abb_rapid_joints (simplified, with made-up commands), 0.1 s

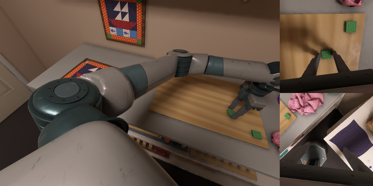R joints 105 68 -80 123 -72 106 -102, 452 -367 274, 0 0 -100, -32 -95 0, 128. L joints 74 12 -77 73 72 -95 7, 687 28 27, -1 1 -100, -78 -62 0, 49. Torso joints 660. Base. Head 52 50. Camera 103 59 581, 39 51 -77, 79 -61 0
T_ROB_R: MoveAbsJ [105.0,67.7,-80.2,123.4,-71.9,106.0,-102.3], v10, fine, tool0;
T_ROB_R: g_MoveTo 128.0;
T_ROB_L: MoveAbsJ [74.4,12.2,-76.5,73.4,72.4,-95.2,7.2], v10, fine, tool0;
T_ROB_L: g_MoveTo 49.4;
Set_torso [660.4];
Set_base [0.0,0.0,0.0];
Set_head [52.2,50.0];

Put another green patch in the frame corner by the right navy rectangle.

T_ROB_L: MoveAbsJ [74.5,12.1,-76.5,73.2,72.5,-95.3,7.1], v10, fine, tool0;
T_ROB_L: g_MoveTo 29.4;
